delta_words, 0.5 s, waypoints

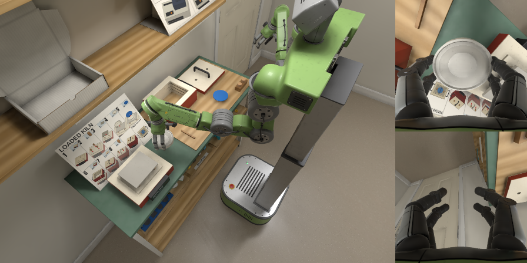R 383 907 1321, -23 93 30, -81 0 -59, 51, tips 18 -34 147, 18 34 147, -18 34 147, -18 -34 147. L -212 986 643, 1 100 0, -8 1 -100, 100, tips 19 60 147, 18 -55 147, -18 -54 147, -18 61 149. Base. Camera 1116, -3 82 57, 100 3 0

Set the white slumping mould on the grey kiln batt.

R near 1 open 1t500500500i500500500m500500500r500500500 L left 85 up 20 near 115 ccw 19 close 15t499484501i500523500m500523500r500480502 B500500500
